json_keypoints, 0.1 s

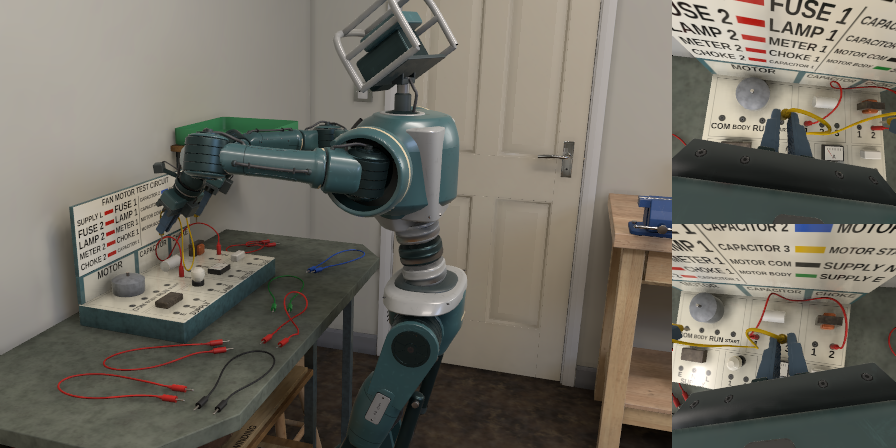R 604 -84 216, 47 15 -87, 30 -95 0, 11. L 602 95 213, 58 -8 -81, -14 -99 0, 11. Base. Camera -336 1567 701, 30 -91 -27, -95 -32 1
{"right": {"points": [546.9, -101.5, 320.5, 598.8, -68.9, 216.2, 608.2, -98.8, 216.2]}, "left": {"points": [532.4, 104.5, 311.0, 599.3, 79.2, 213.4, 603.8, 110.4, 213.4]}, "base": [0.0, 0.0, 0.000]}

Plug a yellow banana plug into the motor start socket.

{"right": {"points": [551.6, -96.1, 286.5, 604.7, -67.8, 182.2, 611.1, -87.1, 182.2]}, "left": {"points": [536.7, 98.2, 278.7, 604.8, 78.4, 181.3, 607.7, 98.1, 181.4]}, "base": [0.0, -0.1, 0.000]}
